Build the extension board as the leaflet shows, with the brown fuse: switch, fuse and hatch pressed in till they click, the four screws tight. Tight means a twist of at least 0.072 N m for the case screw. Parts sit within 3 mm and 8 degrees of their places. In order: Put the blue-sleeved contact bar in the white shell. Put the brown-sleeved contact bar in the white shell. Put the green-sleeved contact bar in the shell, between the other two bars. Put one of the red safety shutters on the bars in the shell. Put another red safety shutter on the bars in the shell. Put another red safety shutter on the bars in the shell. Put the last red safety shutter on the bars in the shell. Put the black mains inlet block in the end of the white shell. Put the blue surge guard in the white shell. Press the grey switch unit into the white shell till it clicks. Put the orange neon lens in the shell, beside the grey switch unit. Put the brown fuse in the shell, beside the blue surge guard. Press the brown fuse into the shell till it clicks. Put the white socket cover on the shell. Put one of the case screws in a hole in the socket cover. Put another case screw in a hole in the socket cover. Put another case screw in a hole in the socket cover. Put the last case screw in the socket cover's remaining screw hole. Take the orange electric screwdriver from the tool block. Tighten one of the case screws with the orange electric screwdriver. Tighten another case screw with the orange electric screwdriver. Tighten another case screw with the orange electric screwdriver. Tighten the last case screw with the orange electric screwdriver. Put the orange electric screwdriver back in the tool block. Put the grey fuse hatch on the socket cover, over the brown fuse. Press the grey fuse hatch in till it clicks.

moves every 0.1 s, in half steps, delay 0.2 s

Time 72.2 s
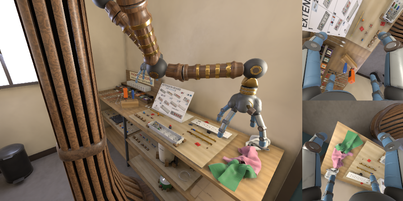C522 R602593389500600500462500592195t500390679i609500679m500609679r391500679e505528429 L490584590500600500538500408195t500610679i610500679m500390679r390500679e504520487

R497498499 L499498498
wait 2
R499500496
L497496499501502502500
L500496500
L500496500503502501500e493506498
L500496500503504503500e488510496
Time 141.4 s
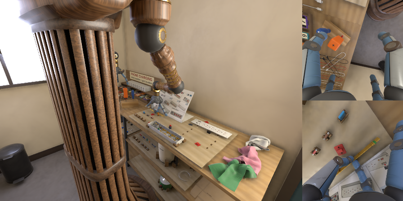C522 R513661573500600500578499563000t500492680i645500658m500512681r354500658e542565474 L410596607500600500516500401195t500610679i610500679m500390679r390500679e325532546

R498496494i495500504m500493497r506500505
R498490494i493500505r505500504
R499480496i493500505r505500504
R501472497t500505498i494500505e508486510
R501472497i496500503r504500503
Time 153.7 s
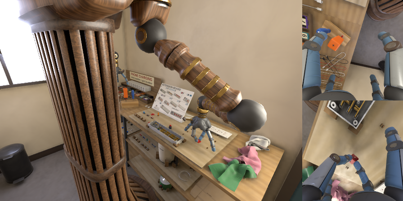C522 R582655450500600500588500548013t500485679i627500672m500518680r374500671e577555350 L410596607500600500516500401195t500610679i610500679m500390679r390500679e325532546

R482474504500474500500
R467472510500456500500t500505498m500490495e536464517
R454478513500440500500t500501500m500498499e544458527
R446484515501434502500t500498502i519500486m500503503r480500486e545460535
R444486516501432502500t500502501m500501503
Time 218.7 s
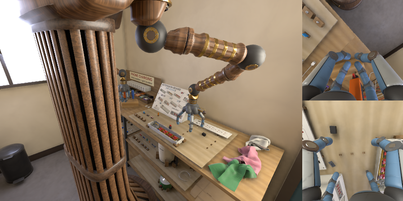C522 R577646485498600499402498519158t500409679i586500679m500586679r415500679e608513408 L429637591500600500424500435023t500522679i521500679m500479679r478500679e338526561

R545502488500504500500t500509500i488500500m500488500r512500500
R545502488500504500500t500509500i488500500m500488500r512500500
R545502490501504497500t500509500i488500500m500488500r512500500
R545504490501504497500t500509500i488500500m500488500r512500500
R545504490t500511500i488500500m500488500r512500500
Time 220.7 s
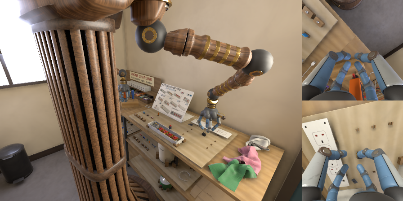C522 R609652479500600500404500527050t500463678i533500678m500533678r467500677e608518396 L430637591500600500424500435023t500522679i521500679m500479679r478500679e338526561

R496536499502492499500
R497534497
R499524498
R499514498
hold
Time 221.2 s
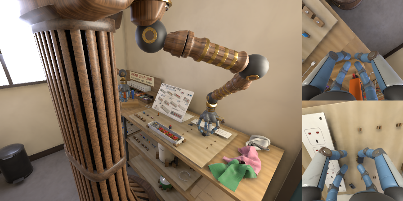C522 R609660480500600500402500521054t500463679i536500679m500536679r463500679e606523398 L430637591500600500424500435023t500522679i521500679m500479679r478500679e338526561

hold
hold
Rt500505500i495500500m500495500r505500500
Rt500510500i490500500r511500500
Rt500507500i494500500m500494500r507500500
Rt500505500i495500500m500494500r506500500
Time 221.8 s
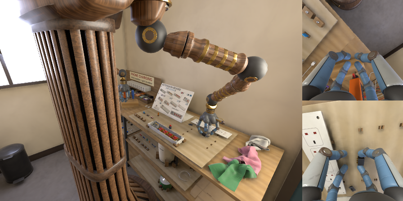C522 R609661480500600500402500521052t500464679i536500679m500536679r464500679e606525398 L429637591500600500424500435023t500522679i521500679m500479679r478500679e338526561

Rt500501500i499500500m500499500r501500500
Rt500503499i495500498m500495498r505500498
Rt500503498i494501497m501494497r506500497
Rt500504498i493501497m501493497r506500497
hold
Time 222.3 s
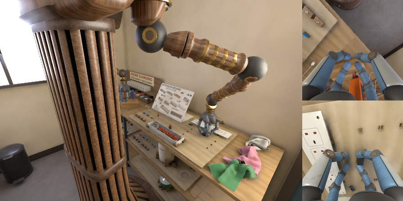C522 R609661480500600500402500521039t500472679i529499679m499531679r472500679e606525398 L429637591500600500424500435023t500522679i521500679m500479679r478500679e338526561

hold
Rr501500500
hold
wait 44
R497498497502500495500
R496494495507500489500e497508480
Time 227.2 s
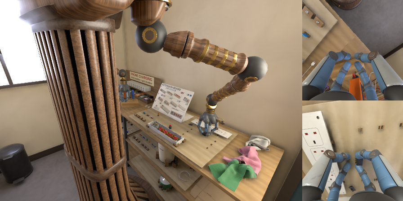C522 R609661480500600500402500521032t500476677i526498678m498528678r478500676e606525398 L430637591500600500424500435023t500522679i521500679m500479679r478500679e338526561

R493492494512500481500e491522457
R491492493514500476500e488524451
R491492493516500475500
R489492493518500474500
R489494493518500474500
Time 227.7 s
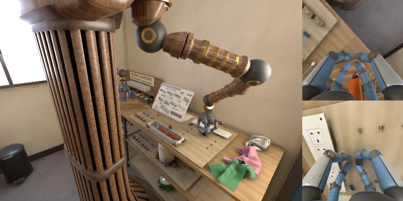C522 R608660479513599508403511522032t500476677i526498678m498528678r478500676e604527390 L430637591500600500424500435023t500522679i521500679m500479679r478500679e338526561

R489496493516500473500
R489496493516500473500
R488496491518500474500
R490496491518500474500
R488496491516500473500
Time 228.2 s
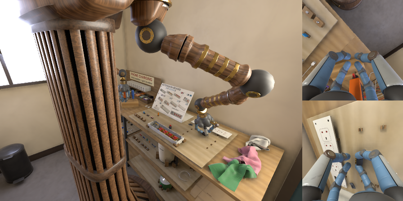C522 R606658478536591523408530525032t500476677i526498678m498528678r478500676e599537377 L429637591500600500424500435023t500522679i521500679m500479679r478500679e338526561

R488498491516502473500
R488500491518502472500
R490500491518500472500
R488500491518500472500
R488502491516500475500
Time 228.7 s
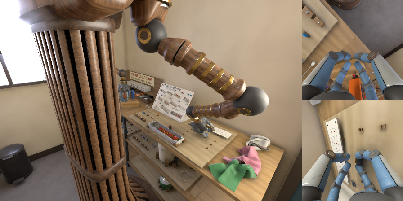C522 R604657477556575535417547531032t500476677i526498678m498528678r479500676e588550366 L429637591500600500424500435023t500522679i521500679m500479679r478500679e338526561

R488504491516500475500
R490504491518500472500
R488504491516500475500e430558472
R488506491513500483500e397570452
R491504493508500486500e379572448
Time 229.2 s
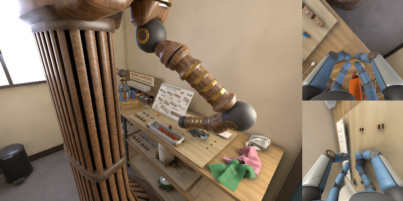C522 R602657475571553546430560540032t500476677i526498678m498528678r479500676e576562360 L429637591500600500424500435023t500522679i521500679m500479679r478500679e338526561

R497498497507500489500e391560463
R502498499e436532483
hold
hold
hold
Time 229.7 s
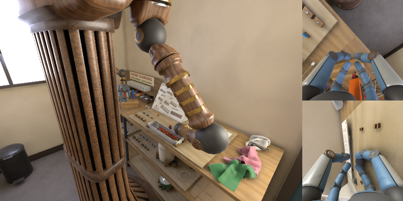C522 R601656475577541549438564544032t500476677i526498678m498528678r479500676e551577349 L429637591500600500424500435023t500522679i521500679m500479679r478500679e338526561

hold
hold
hold
hold
hold
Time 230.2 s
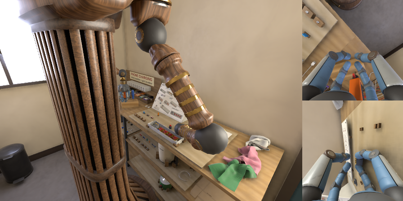C522 R601657475577541549437564544032t500476677i526498678m498528678r479500676e551577349 L429637591500600500424500435023t500522679i521500679m500479679r478500679e338526561

Rt500498501i498502499m502497499r498500501
Rt500494502i503502501m502502500r493500502
Rt500490502i508502501m502506500r488500502
Rt500490501i508502501m502507500r488500502
Ri508502500m502506500
Ri507502501m502506501
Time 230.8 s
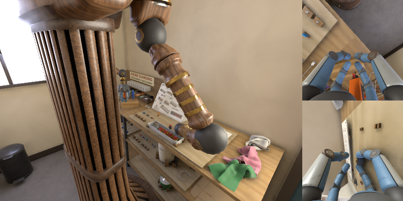C522 R601657475577541549437564544042t500469679i530499678m499531678r471500678e551577349 L429637591500600500424500435023t500522679i521500679m500479679r478500679e338526561

Rm502506502
Ri507502502m502507502
hold
Ri507502502
Ri508502502m501507502
Rm501508503
R499498496i508502503
R499490496i508502503e518490502
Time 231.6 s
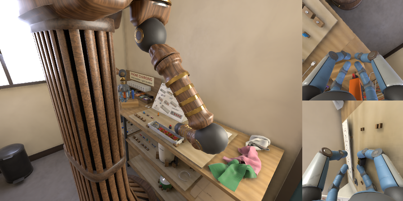C522 R601656475577541549438564544049t500464679i533500678m500533678r465500679e551577349 L429637591500600500424500435023t500522679i521500679m500479679r478500679e338526561

R499476496i507501502e537478503
R499462498i502500501m500500499e551466505
R502460499500504513500i496499499m499496499e560458506
R502468499500508530500i495499498m499495498e551460500
R502476499498512541500i495499498
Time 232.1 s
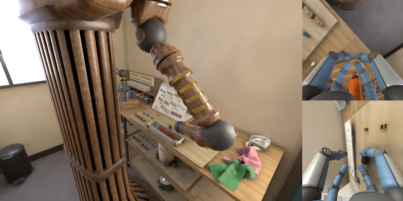C522 R601651475577541549437564544056t500464679i541501681m501540681r465500679e558572349 L430637591500600500424500435023t500522679i521500679m500479679r478500679e338526561

R504480501498516546500
R504484501496518548500m500499500
R503486501494520547500
R503488503493520545500
R505490502493522545500
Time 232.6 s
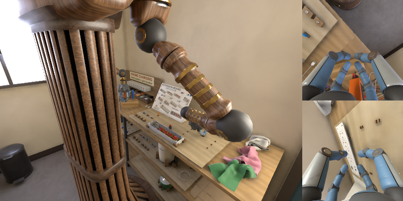C522 R601646475562568539424539552052t500464679i536500679m500536679r465500679e569563349 L429637591500600500424500435023t500522679i521500679m500479679r478500679e338526561

R505492502491524546500
R504496501489524545500e517506541
R504498501485526542500e508518546
R505500502485528542500
R505500502485528540500
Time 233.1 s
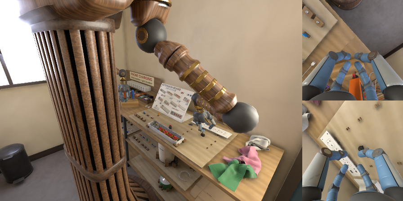C522 R602645475535591522427512567051t500464679i536500679m500535679r465500679e576560357 L430637591500600500424500435023t500522679i521500679m500479679r478500679e338526561

R504500501481526537500
R504500501485520529500
R502500499490514519500
R501500497493508509500
R499500498495504504500
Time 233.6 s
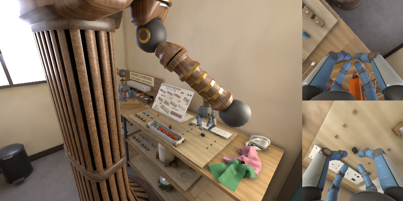C522 R602645475505600504443500582051t500464679i536500679m500535679r465500679e580563370 L430637591500600500424500435023t500522679i521500679m500479679r478500679e338526561

hold
hold
hold
Rt500499501i502500501m500501501r498500501
Rt500486505i517500505m500515504r480500506
Rt500462507i552500507m500540506r446500506
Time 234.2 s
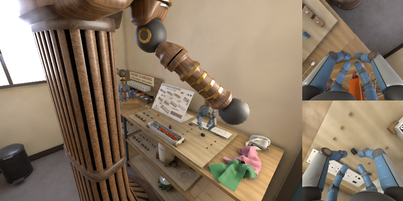C522 R602645475500600500446500584051t500464679i536500679m500535679r465500679e581563374 L429637591500600500424500435023t500522679i521500679m500479679r478500679e338526561

Rt500443503i593500488m500561502r418500494
Rt500443496i583500481m500560496r420500481
Ri554500478r439500473
Rt500480495
Rt500492497i515500488r484500488
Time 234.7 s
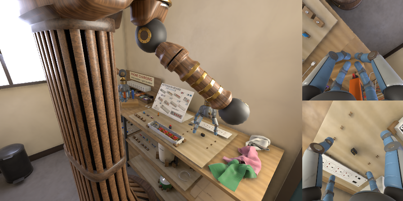C522 R602645475500600500446500584178t500401683i625500672m500599683r379500675e581563374 L429637591500600500424500435023t500522679i521500679m500479679r478500679e338526561

Rr493500494
hold
R499502498502500499500t500510500m500497499
R499510498503500497500t500514500m500491499
R499518496504500494500t500513500m500489499
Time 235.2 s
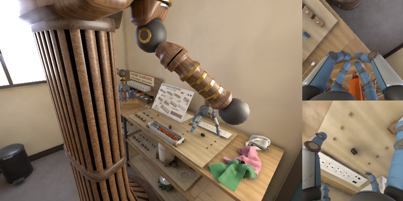C522 R602645475500600500446500584195t500389678i645500658m500609679r355500658e581563374 L429637591500600500424500435023t500522679i521500679m500479679r478500679e338526561

R499520496504500494500t500508500i501500500m500489500
R499516496503500497500t500506500m500488500
R499510498m500487500
R499504498501500497500t500505500m500488500
Rt500506500m500488500
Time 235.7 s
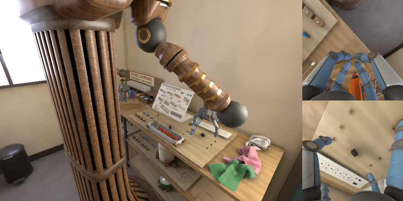C522 R602650475504600503446500584166t500407679i647500657m500592679r354500658e579565372 L429637591500600500424500435023t500522679i521500679m500479679r478500679e338526561

R499498498500500500500t500508500m500488500
Rt500508500m500488500
Rt500508500m500488500
Rt500508500m500488500
Rt500508500m500488500
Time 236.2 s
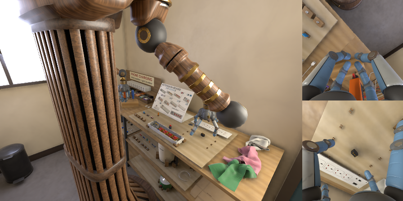C522 R602650475504600503446500584137t500417679i646500657m500574679r354500658e579565372 L429637591500600500424500435023t500522679i521500679m500479679r478500679e338526561

Rt500508500m500488500
Rt500508500m500488500
Rt500511500m500488500
Rt500512500m500488500
Rt500512500m500488500
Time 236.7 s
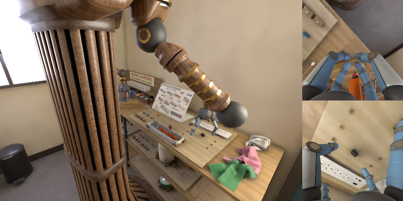C522 R602650475504600503446500584107t500430679i646500657m500556679r354500658e579565372 L429637591500600500424500435023t500522679i521500679m500479679r478500679e338526561

Rt500512500m500488500
Rt500512500m500488500
Rt500512500m500488500
Rt500512500m500488500
Rt500512500m500489500
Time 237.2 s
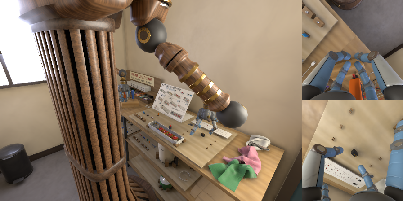C522 R602650475504600503446500584074t500447679i646500657m500541679r354500658e579565372 L429637591500600500424500435023t500522679i521500679m500479679r478500679e338526561

Rt500512500m500494500
Rt500512500m500495500
Rt500512500
Rt500502499i499500501m500494498r501500501
Rt500502498i495500504m500493497r507500506
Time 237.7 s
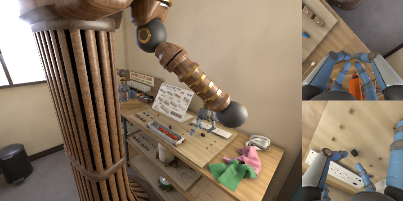C522 R602650475504600503446500584042t500466679i646500657m500527679r354500658e579565372 L429637591500600500424500435023t500522679i521500679m500479679r478500679e338526561

Rt500501500i500499500m500500499r499500500
Rt500505499i499500500m500498499r501500501
Rt500505499i495500504m500498499r506500504
Ri492500506r508500506
Ri492500506r508500506
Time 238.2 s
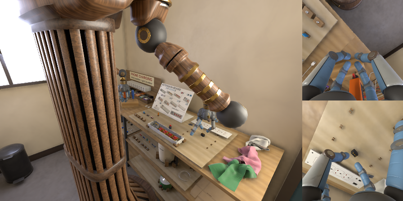C522 R602650475504600503446500584030t500473678i644500659m500522677r356500659e579565372 L429637591500600500424500435023t500522679i521500679m500479679r478500679e338526561

Rt500497501i506500495m500503501r493500494
Rt500499502m500506503r491500493
Rt500499502
Rr496500497
R499502498500502500500m500501500
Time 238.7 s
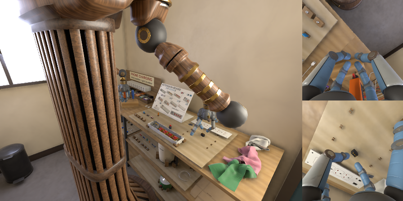C522 R602650475504600503446500584030t500474678i644500659m500524678r356500659e579565372 L429637591500600500424500435023t500522679i521500679m500479679r478500679e338526561

R499510498500510500500
R499520498500516500500
R497530499500512500500
R497534499500506500500
R499528498
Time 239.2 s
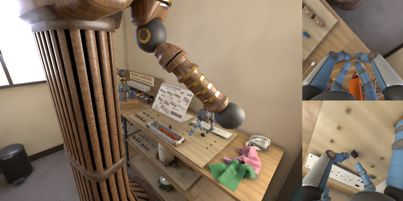C522 R602654475504600502453500588032t500474679i646500658m500526679r354500657e577567372 L429637591500600500424500435023t500522679i521500679m500479679r478500679e338526561

R499518498
R499506498
hold
Rt500504500m500497500
R499500498t500505500m500495500
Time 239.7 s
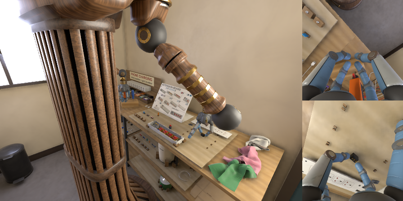C522 R602659475504600502454500589032t500474679i646500658m500526679r354500657e575569374 L429637591500600500424500435023t500522679i521500679m500479679r478500679e338526561

Rt500505500
Rt500505500m500495500
Rt500501500m500499500
Rt500504498i498500502m500495497r502500502
Rt500504497i493500506m500493496r506500505
Rt500506497m500492496r507500506
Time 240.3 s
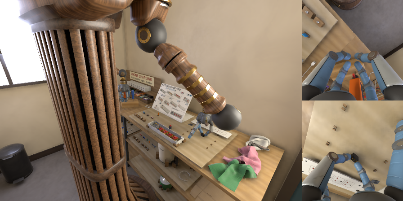C522 R602659475504600502454500589023t500479680i646500658m500522680r354500657e575569374 L429637591500600500424500435023t500522679i521500679m500479679r478500679e338526561

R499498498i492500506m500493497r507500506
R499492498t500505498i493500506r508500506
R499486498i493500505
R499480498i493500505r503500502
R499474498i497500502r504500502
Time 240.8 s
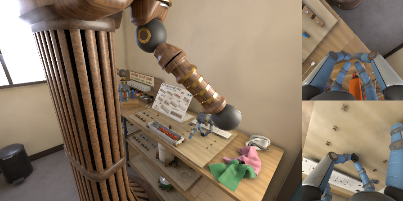C522 R602659475504600502454500589022t500480679i637500665m500521679r362500665e575569374 L429637591500600500424500435023t500522679i521500679m500479679r478500679e338526561

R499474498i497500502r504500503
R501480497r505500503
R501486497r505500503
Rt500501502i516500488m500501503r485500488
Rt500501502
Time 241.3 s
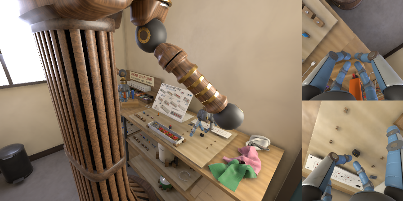C522 R602653475504600502454500589011t500485677i630500670m500515676r369500670e576568372 L429637591500600500424500435023t500522679i521500679m500479679r478500679e338526561

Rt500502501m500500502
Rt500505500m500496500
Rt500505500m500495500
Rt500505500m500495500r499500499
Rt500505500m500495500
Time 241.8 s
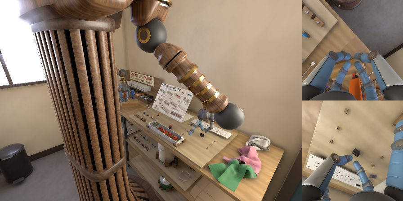C522 R602652475504600502454500589009t500487679i645500658m500515679r355500658e577568372 L429637591500600500424500435023t500522679i521500679m500479679r478500679e338526561

Rt500499500m500501500
R499494498t500490500m500508500
R499486498t500484501m500513500
R499488498t500485500m500514500
hold
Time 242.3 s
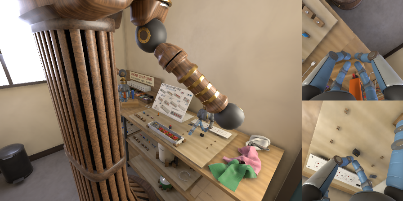C522 R602652475504600502454500589003t500489679i646500658m500512679r354500657e577567372 L429637591500600500424500435023t500522679i521500679m500479679r478500679e338526561

hold
hold
R492506496500490500500
R485516495500482500500
R488526496502484499500
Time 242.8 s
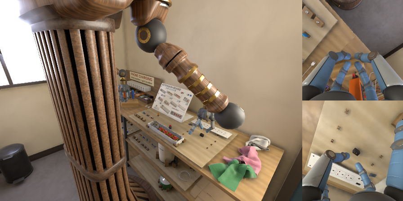C522 R602650475504600502454500589032t500474679i646500658m500526679r354500657e577567372 L429637591500600500424500435023t500522679i521500679m500479679r478500679e338526561

R494534496502490499500
R497530497
R499522496
R499510498
hold
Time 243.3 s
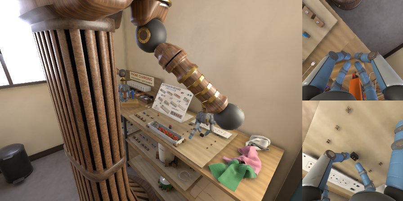C522 R599657475504600503444500583032t500474679i646500658m500526679r354500657e576568372 L429637591500600500424500435023t500522679i521500679m500479679r478500679e338526561

hold
Rt500505500m500495500
hold
Rt500505500m500495500
Rt500505500m500495500
Rt500501499m500499499
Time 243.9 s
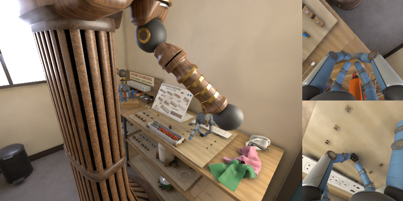C522 R599659475504600503444500583026t500478679i646500658m500523679r354500657e576568372 L429637591500600500424500435023t500522679i521500679m500479679r478500679e338526561

R499500498t500503498i497500502m500494497r503500503
Rt500504497i494500505m500493496r506500505
Ri492500506r508500506
R499496498i492500506r508500506
R499492498i492500506r507500505
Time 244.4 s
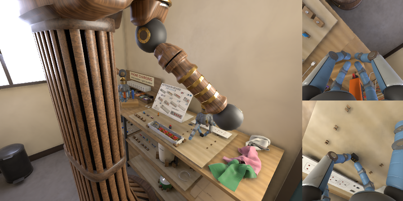C522 R599659475504600503444500583022t500480679i643500660m500521679r356500659e576568372 L429637591500600500424500435023t500522679i521500679m500479679r478500679e338526561

R499484498i492500505r506500504
R499476498i493500505r506500504
R501472497i493500504r505500504
R501476497
R499482498i497500502r505500503
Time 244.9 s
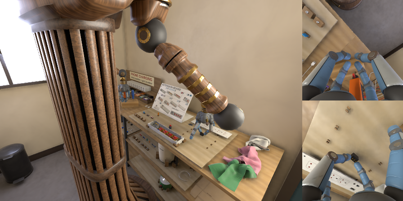C522 R599656475504600503444500583021t500480679i631500668m500521679r367500667e576568371 L429637591500600500424500435023t500522679i521500679m500479679r478500679e338526561

hold
R499496498
hold
hold
hold
R484486504500504500500
